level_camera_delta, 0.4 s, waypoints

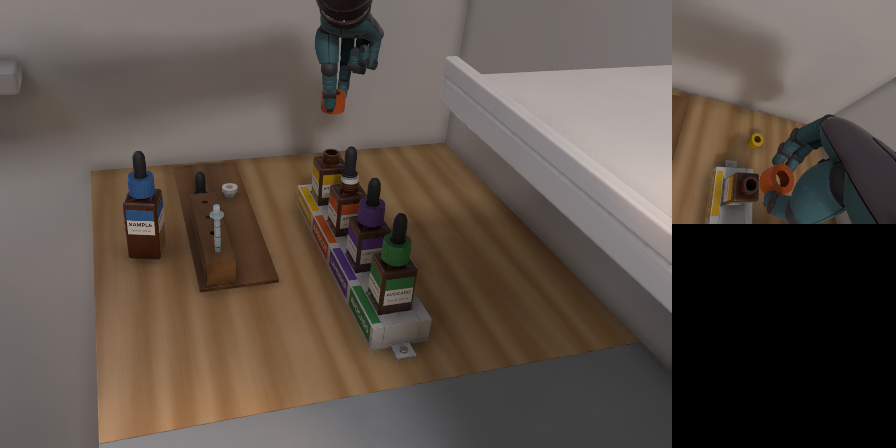R 19 339 859, 1 100 0, 16 0 99, 25, tips 16 25 125, 24 66 125, 6 66 125, -10 42 58, -21 41 52. Base. Camera 534, 4 53 85, 100 -7 0

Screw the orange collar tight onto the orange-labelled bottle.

R527508431500477502485t500507498i500496499m500497499r499500501l500500500 B500500500
